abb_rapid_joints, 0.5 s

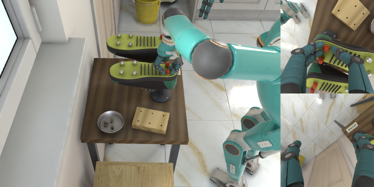R joints 116 44 -64 104 103 -100 -2, 420 -16 260, 0 0 -100, 0 100 0, 126, tips 0 -75 146, 12 74 147, -12 74 147. L joints -22 122 40 120 -70 71 101, 384 339 176, 0 0 -100, 53 85 0, 17, tips 0 17 145, 12 -16 147, -12 -17 147. Torso joints 424. Base. Camera -38 994 971, 41 -48 -77, -76 -65 1
T_ROB_R: MoveAbsJ [115.5,43.7,-64.3,104.0,103.3,-99.6,-2.1], vmax, fine, tool0;
T_ROB_R: g_MoveTo 126.1;
T_ROB_R: Set_thumb [0.0,-74.9,145.6];
T_ROB_R: Set_index [11.5,73.6,146.7];
T_ROB_R: Set_middle [-11.5,73.6,146.7];
T_ROB_L: MoveAbsJ [-21.9,122.4,40.0,119.9,-70.0,70.6,100.5], vmax, fine, tool0;
T_ROB_L: g_MoveTo 16.9;
T_ROB_L: Set_thumb [0.0,17.4,145.3];
T_ROB_L: Set_index [11.5,-16.2,146.8];
T_ROB_L: Set_middle [-11.5,-16.9,146.6];
Set_torso [424.0];
Set_base [0.0,0.0,0.0];

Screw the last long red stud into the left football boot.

T_ROB_R: MoveAbsJ [115.3,43.7,-64.4,104.0,103.3,-99.6,-2.2], vmax, fine, tool0;
T_ROB_L: MoveAbsJ [-21.9,122.4,39.7,120.1,-69.9,70.3,137.3], vmax, fine, tool0;
T_ROB_L: Set_thumb [0.0,16.6,145.5];
T_ROB_L: Set_index [11.5,-16.1,146.9];
T_ROB_L: Set_middle [-11.5,-17.0,146.6];
Set_base [-0.1,-0.1,0.0];
